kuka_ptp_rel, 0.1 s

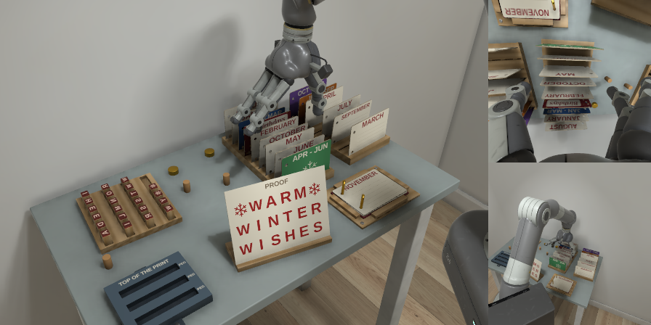R joints 55 27 0 98 -13 66 -111, 397 -438 147, 6 6 -100, 82 57 8, 146, tips 0 -86 176, 30 123 158, 0 83 178, -30 119 162. Torso joints 699. Base. Camera 445 464 692, 5 -80 -60, -100 -4 -2

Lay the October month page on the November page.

PTP_REL {A1 -0.04, A2 0.44, A3 0.01, A4 -0.31, A5 0.04, A6 -0.16, A7 0.10}
GRIP(145.2)
